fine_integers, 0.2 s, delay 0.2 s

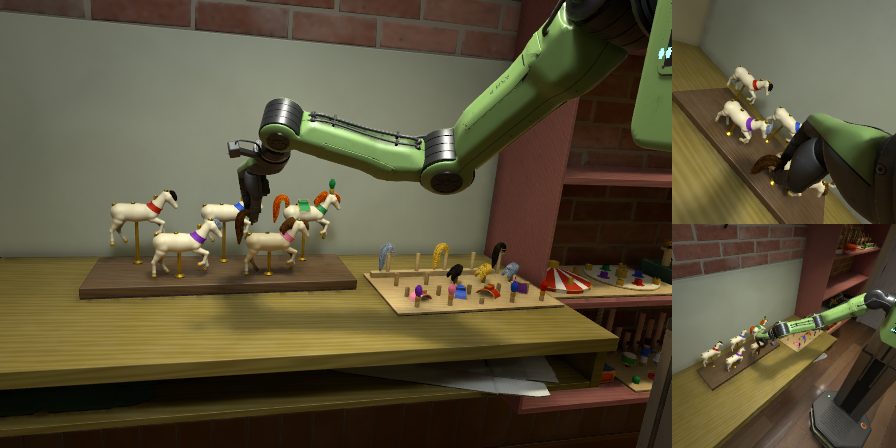R 489 -559 191, -3 -15 -99, 32 -94 14, 1, tips 15 34 124, 17 55 125, 6 45 63, -11 43 55. Base. Camera 504 367 412, -19 -95 -25, -98 18 7
48859,-55923,19050,29522,4830,-756,54,1512,3442,12413,1650,5512,12520,629,4480,6284,-1077,4291,5548,0,0,0

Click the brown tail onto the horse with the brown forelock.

48822,-63327,20422,30204,1273,-198,16,1711,4542,12013,1821,4411,12114,624,4490,6332,-1079,4294,5541,-22,0,-6
